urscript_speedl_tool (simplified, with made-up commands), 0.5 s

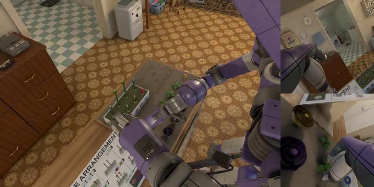R -3 879 482, -23 91 35, -84 0 -54, 14, tips 15 27 124, 15 68 126, 6 43 72, -10 40 63. L -35 408 192, -23 88 42, 60 47 -65, 96, tips 15 12 123, 21 -106 124, 4 -106 125, -13 -107 122. Base. Camera 909, -5 78 62, 100 7 0

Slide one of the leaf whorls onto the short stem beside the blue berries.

right: speedl(in_tool([-0.104, 0.028, -0.125, 0.09, -0.02, 0.17]), a=5)
right: rq_move(255)
right: set_thumb([0.000, 0.000, 0.000])
right: set_index([0.000, 0.000, 0.000])
right: set_middle([0.000, 0.000, -0.003])
right: set_ring([0.000, 0.000, 0.000])
left: speedl(in_tool([0.000, 0.000, 0.000, 0.00, 0.00, 0.00]), a=5)
left: rq_move(0)
left: set_thumb([0.000, 0.000, 0.000])
left: set_index([0.000, 0.000, 0.000])
left: set_middle([0.000, 0.000, 0.000])
left: set_ring([0.000, 0.000, 0.000])
set_base([0.000, 0.000, 0.000])
